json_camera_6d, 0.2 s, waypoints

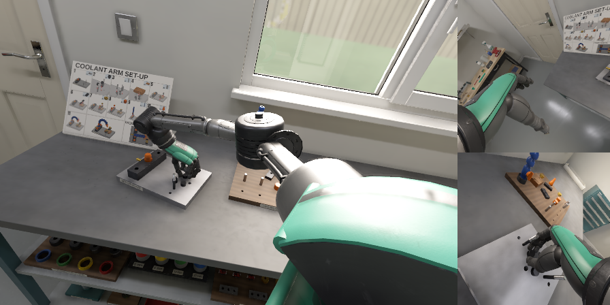R -148 72 698, -14 84 53, 98 6 16, 14, tips 14 32 125, 24 60 126, 6 62 125, -10 43 56, -22 41 51. L -353 -164 162, -14 83 53, 79 42 -45, 96, tips 15 12 123, 21 -106 124, 4 -106 125, -13 -107 122, -28 -104 102. Base. Head -53 26. Camera 488, 14 -83 -53
{"right": {"position": [-0.148, 0.072, 0.698], "rotation": [-0.100, -0.543, 0.834, 0.985, 0.065, 0.160], "gripper": 0.014, "thumb": [0.014, 0.032, 0.125], "index": [0.024, 0.060, 0.126], "middle": [0.006, 0.062, 0.125], "ring": [-0.010, 0.043, 0.056], "little": [-0.022, 0.041, 0.051]}, "left": {"position": [-0.353, -0.164, 0.162], "rotation": [0.596, -0.358, 0.719, 0.790, 0.420, -0.447], "gripper": 0.096, "thumb": [0.015, 0.012, 0.123], "index": [0.021, -0.106, 0.124], "middle": [0.004, -0.106, 0.125], "ring": [-0.013, -0.107, 0.122], "little": [-0.028, -0.104, 0.102]}, "base": [0.000, 0.000, 0.000], "head": [-0.932, 0.460]}

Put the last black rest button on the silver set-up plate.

{"right": {"position": [-0.148, 0.069, 0.696], "rotation": [-0.100, -0.543, 0.834, 0.985, 0.065, 0.160], "gripper": 0.021, "thumb": [0.015, 0.027, 0.125], "index": [0.024, 0.066, 0.126], "middle": [0.006, 0.067, 0.125], "ring": [-0.010, 0.042, 0.057], "little": [-0.022, 0.041, 0.052]}, "left": {"position": [-0.353, -0.164, 0.162], "rotation": [0.596, -0.358, 0.719, 0.790, 0.420, -0.447], "gripper": 0.096, "thumb": [0.015, 0.012, 0.123], "index": [0.021, -0.106, 0.124], "middle": [0.004, -0.106, 0.125], "ring": [-0.013, -0.107, 0.122], "little": [-0.028, -0.104, 0.102]}, "base": [0.000, 0.000, 0.000], "head": [-0.931, 0.459]}
